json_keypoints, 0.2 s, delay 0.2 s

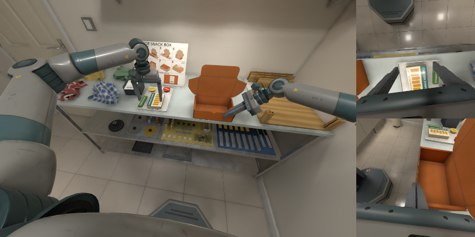R 632 -167 906, -3 66 -75, 100 3 -1, 2. L 640 268 957, 2 0 -100, -9 100 0, 114. Base. Head 10 48. Camera 134 13 1391, 66 12 -75, 17 -98 0
{"right": {"points": [634.9, -246.2, 995.5, 620.5, -167.0, 905.8, 642.9, -166.3, 905.6]}, "left": {"points": [637.6, 267.6, 1076.8, 633.8, 334.4, 956.7, 646.5, 200.9, 956.9]}, "base": [0.0, 0.0, 0.000], "head": [0.176, 0.837]}

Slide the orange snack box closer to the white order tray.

{"right": {"points": [635.4, -246.6, 994.9, 622.4, -167.2, 905.3, 642.4, -166.6, 905.2]}, "left": {"points": [638.3, 267.2, 1076.3, 634.4, 334.0, 956.3, 647.2, 200.6, 956.4]}, "base": [44.2, 1.0, 0.016], "head": [0.178, 0.837]}
